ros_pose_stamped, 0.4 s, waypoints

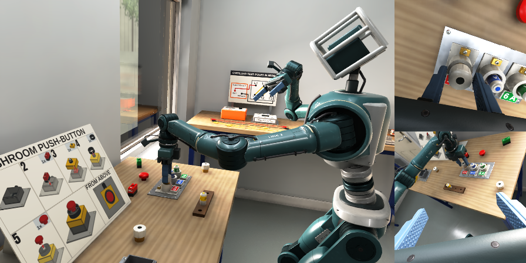R 350 -88 357, 39 73 -56, 71 -63 -32, 110. L 585 288 62, 0 0 -100, 33 -95 0, 42. Base. Camera 49 1149 506, 43 -87 -25, -89 -45 6
right_pose: {position: {x: 0.3500, y: -0.0879, z: 0.3566}, orientation: {x: -0.831, y: -0.295, z: -0.349, w: 0.315}}
right_gripper: {position: 0.1100}
left_pose: {position: {x: 0.5849, y: 0.2883, z: 0.0619}, orientation: {x: 0.986, y: 0.165, z: 0.000, w: 0.001}}
left_gripper: {position: 0.0417}
base: {forward: 0.0000, left: 0.0000, turn_left: 0.000}

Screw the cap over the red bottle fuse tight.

right_pose: {position: {x: 0.3500, y: -0.0878, z: 0.3566}, orientation: {x: -0.831, y: -0.295, z: -0.349, w: 0.315}}
left_pose: {position: {x: 0.5850, y: 0.2883, z: 0.0622}, orientation: {x: 0.814, y: 0.580, z: 0.001, w: 0.001}}
base: {forward: -0.0002, left: 0.0000, turn_left: 0.000}
